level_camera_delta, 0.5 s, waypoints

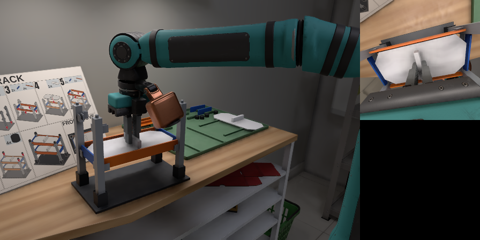R -111 313 751, 0 100 0, 79 0 61, 11. Camera 446, 1 33 95, 100 -4 0

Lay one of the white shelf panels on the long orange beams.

R500500500500500500510
